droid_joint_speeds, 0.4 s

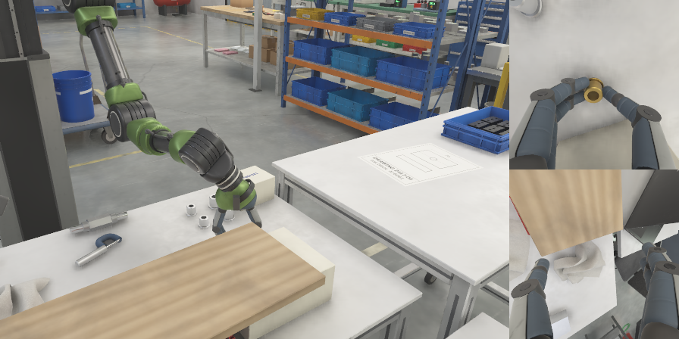R joints -1 68 31 3 -111 5, 830 -199 205, 46 1 -89, 89 -6 46, 126, tips 0 -75 146, 12 74 147, -12 74 147. L joints 4 29 73 -33 -78 -125, 676 318 23, 0 0 -100, 52 86 0, 18, tips 0 19 145, 12 -15 146, -12 -18 147. Torso joints 605. Camera 1396 -146 613, -73 52 -43, 57 82 2

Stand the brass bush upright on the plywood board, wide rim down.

[0.00, 0.00, 0.00, 0.00, 0.00, 0.00, 0.00, 0.000, 0.000, 0.000, 0.000, 0.000, 0.000, 0.000, 0.000, 0.000, -0.01, 0.09, 0.23, 0.05, -0.26, -0.19, 0.97, 0.000, 0.000, 0.000, 0.000, 0.000, 0.000, 0.000, 0.000, 0.000, 0.000]
